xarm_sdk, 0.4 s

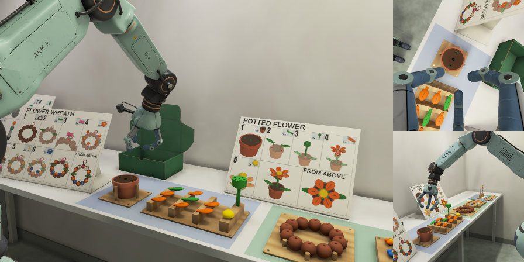R 577 113 179, 6 40 -91, 100 -4 5, 45, tips 0 -37 139, 24 13 133, -24 14 133. Base. Camera -251 -501 457, 88 42 -21, 44 -90 3
arm.set_servo_cartesian([576.7, 113.0, 179.1, 177.0, -23.7, 88.8])
arm.set_gripper_position(270)
arm.move_thumb(0.0, -37.1, 139.5)
arm.move_index(23.6, 13.4, 132.6)
arm.move_middle(-23.6, 13.8, 132.6)
base.move(0.0, 0.0, 0.0)

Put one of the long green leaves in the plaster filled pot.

arm.set_servo_cartesian([609.2, 39.8, 100.3, 180.1, -7.2, 89.1])
arm.set_gripper_position(191)
arm.move_thumb(0.0, -24.0, 132.8)
arm.move_index(20.4, 11.5, 133.0)
arm.move_middle(-20.4, 11.6, 133.0)
base.move(0.0, -0.3, 0.0)
